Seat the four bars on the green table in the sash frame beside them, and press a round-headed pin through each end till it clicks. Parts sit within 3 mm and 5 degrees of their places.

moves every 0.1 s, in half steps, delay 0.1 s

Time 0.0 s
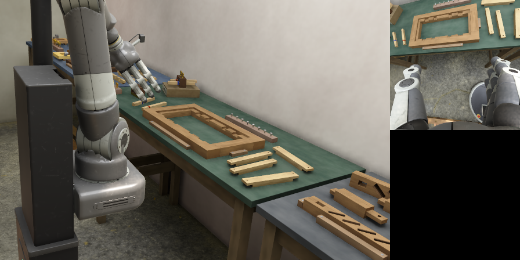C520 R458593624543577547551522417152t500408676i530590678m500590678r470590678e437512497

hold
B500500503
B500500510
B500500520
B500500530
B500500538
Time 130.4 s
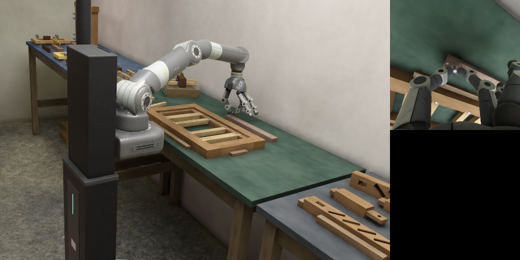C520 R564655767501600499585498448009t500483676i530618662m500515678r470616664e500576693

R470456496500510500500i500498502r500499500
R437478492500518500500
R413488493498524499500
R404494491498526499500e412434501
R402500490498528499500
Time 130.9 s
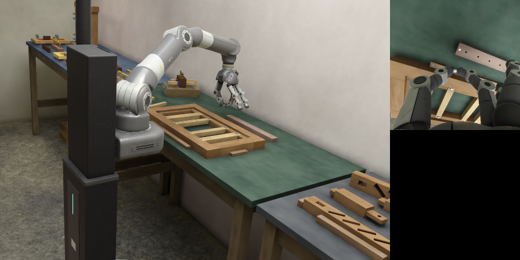C520 R550647765502600499576498435009t500483676i530616664m500515678r470615664e489562692

R401500489497530497500
R405500490497528497500
R411504492497526500500
R435512494497518500500
R468522498499508502500
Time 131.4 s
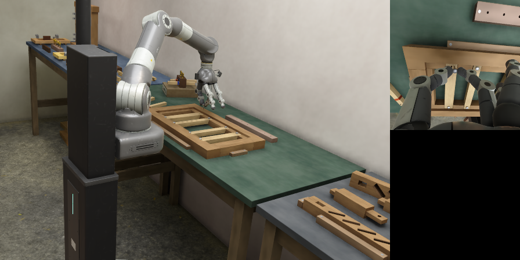C520 R524647763503600497557496418009t500483676i530615664m500515678r470615664e467549690

R493520499
R501510498
R500502500
hold
hold
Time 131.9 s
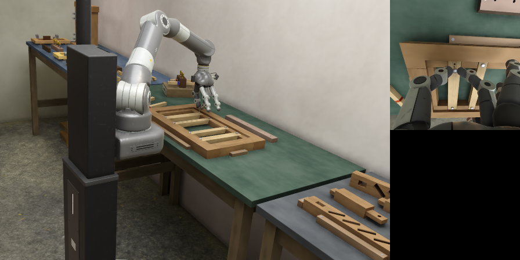C520 R522651763502600497555496417009t500483676i530615664m500515678r470615664e464549690

hold
hold
R503498497
hold
hold
R500500500
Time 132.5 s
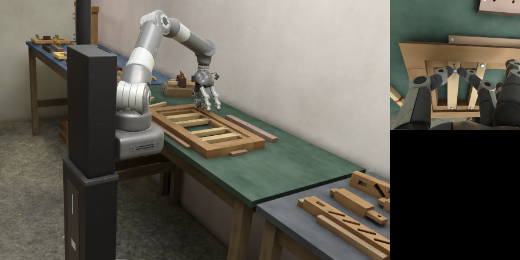C520 R522651762502600497555496417009t500483676i530615664m500515678r470615664e464549690

hold
R500502500
R500508500
R502516501
R502516501
R499514502
hold
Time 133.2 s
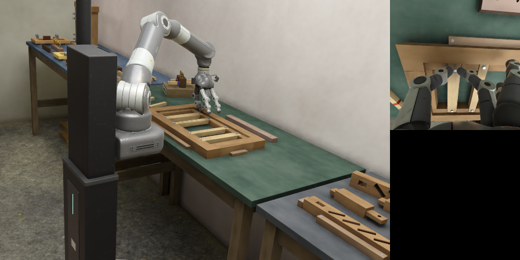C520 R522654763502600497555496417009t500483676i530615664m500515678r470615664e465550691

hold
hold
hold
hold
R500500500
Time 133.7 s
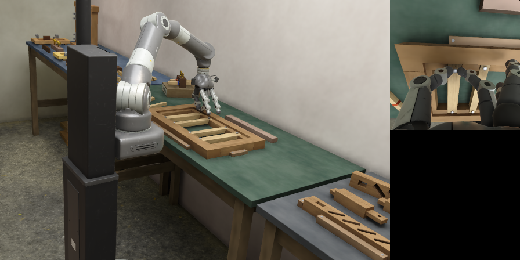C520 R522654763502600497555496417009t500483676i530615664m500515678r470615664e465551691

hold
hold
R500504500t500506498m500490497r500501500
R500506500t500511496i500496503m500483493r500497503
R500510500t500516493i500492505m500476489r500493505
R500512500i500492505r500492505
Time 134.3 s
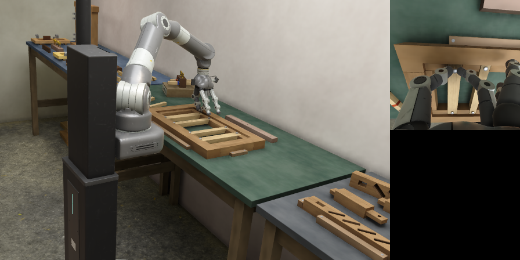C520 R522655763502600497555496417007t500483676i530615665m500514678r470615665e465551691

R500512500i500492505r500492505
R500512500i500492505r500492505
Ri500492505r500492505
Ri500492504r500493504
hold
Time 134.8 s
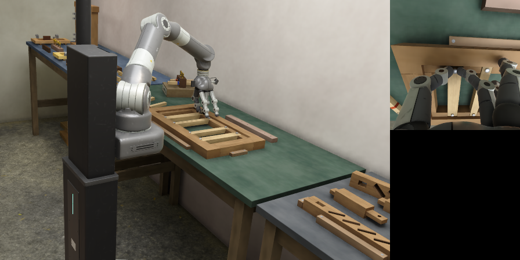C520 R522657763502600497555496417006t500484676i530602673m500514678r470603673e465552692

hold
R498502499t500507497i500499500m500488495r500500499
R498496499t500501500i500502499m500499500r500502499
R501482498t500498500i500501500m500501500r500502499
R504468495498500499500t500497500i500502500m500502500
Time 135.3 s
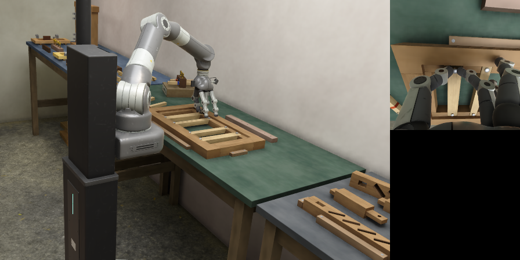C520 R522656763502600497555496417007t500484676i530598675m500515678r470599674e465551692

R510474485495500496500t500496500i500502499m500504500r500502499
R512490479494500495500t500496500i500513492r500512492
R510504485t500497500i500519488m500503500r500516490
R504510495m500502500r500516489
R501514498i500512490r500513491
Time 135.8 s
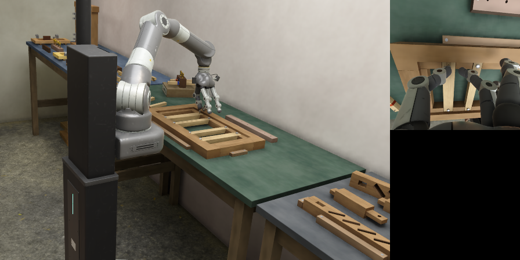C520 R524652759505600494555492417015t500480676i530611668m500518678r470610668e464549690

R500518500t500499500i500507494r500509493
R500522497
R501526496
R503532497i500504496
R501530496t500497502
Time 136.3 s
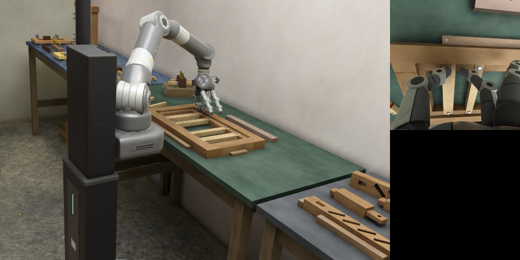C520 R524655759505600495555493417016t500480675i530622660m500520678r470624658e464550691

R502524494i500503497
R502524494i500505496
Rt500495503
Rt500494504i500503497
Rt500493504i500499500
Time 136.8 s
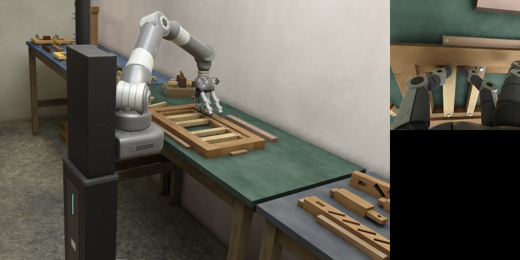C520 R524657760504600496555494417015t500481674i530624658m500520678r470624657e464551691

Ri500499501e483522517
R502526494t500492504e469534526
Re464538528
Rt500492504e463540529
Rt500491504e463544529
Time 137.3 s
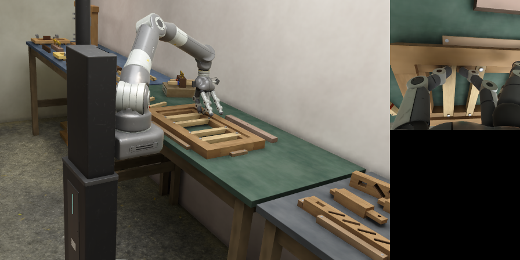C520 R524656760504600496555494417016t500481675i530624658m500520678r470624658e459554694

Rt500491504e464546528
Re464550528
R500526497t500491504e464554528
Re466558526
Rt500490505e469560526
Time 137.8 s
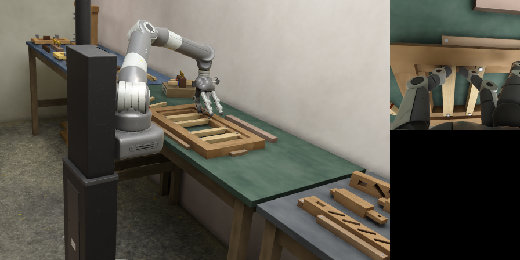C520 R524656760504600496555494417016t500480675i530624658m500520678r470624658e450563699

Re473560524
Rt500490504e474564523
R500528497e477568522
Re478570521
Rt500490504e482570519
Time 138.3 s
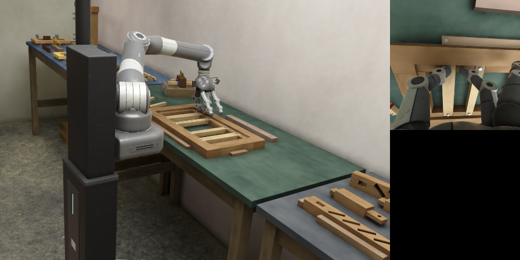C520 R524656759504600496555494417017t500479676i530624658m500520678r470624658e443575704

Re486570517
Rt500490504e487576516
Re491576514
Rt500490503e494574511
Re498574509
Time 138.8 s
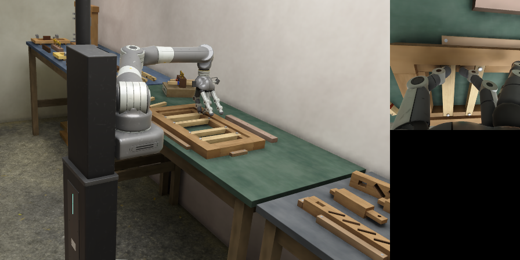C520 R524656759504600496555494417017t500479676i530624658m500520678r470624658e439591707

Re502574507
R498524499t500485503m500504500e508566506
R498510499t500475502i500501499m500513500e503524503
R495490496t500473502m500513500
R486458479502498494500t500477500r500500499
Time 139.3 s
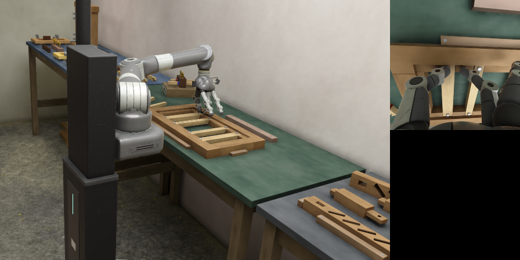C520 R524656759504600495555493417028t500472677i530624658m500524678r470624658e440602709

R480432455509498486500t500499499
R469440436512500482500t500509499r500501499e404494476
R468462425515500481500t500511499e394518468
R464472417516498480500
R461472409516498477500t500504499
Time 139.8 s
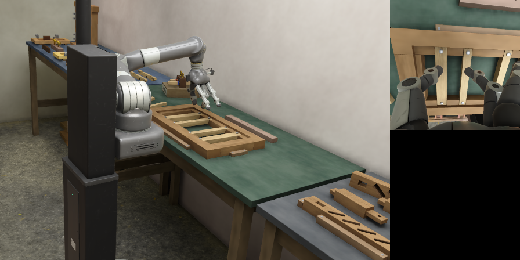C520 R518644746516599505555495417049t500461677i530625657m500533678r470625657e420600703

R457472403517500475500
R456472402520500475500
R457472403520500475500e414578435
R458474406517500475500e432584434
R467480424514500480500e447568441
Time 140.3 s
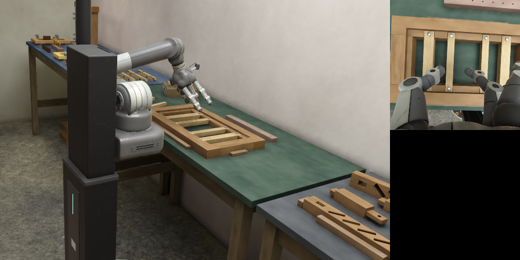C520 R507635720538589524555499417045t500464676i530625657m500533678r470625657e391613687

R476484447510500488500e473560463
R488492470505500494500e493546484
Re504518498
hold
hold
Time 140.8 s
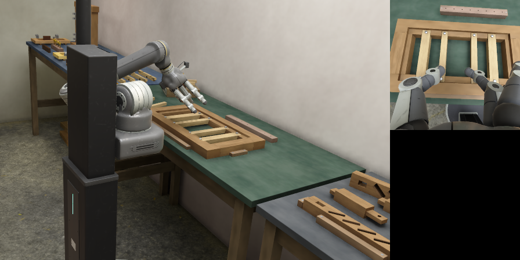C520 R502631708548582532555500417045t500464676i530625657m500533678r470625657e385627678

hold
hold
hold
hold
hold
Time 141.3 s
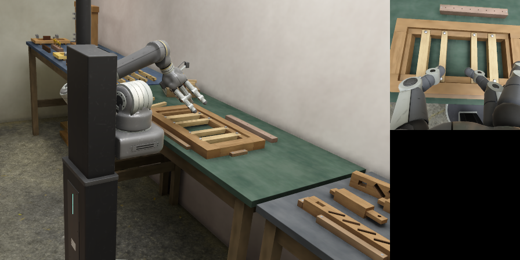C520 R502632708548582531555500417045t500464676i530625657m500533678r470625657e385626678

hold
hold
hold
hold
hold
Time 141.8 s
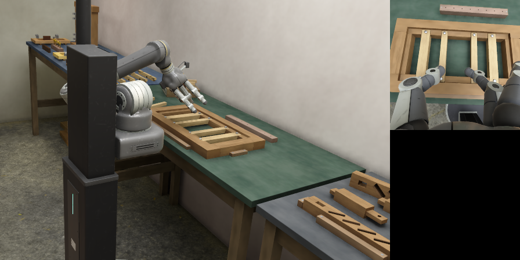C520 R502632708548582531555500417045t500464676i530625657m500533678r470625657e385626678

done
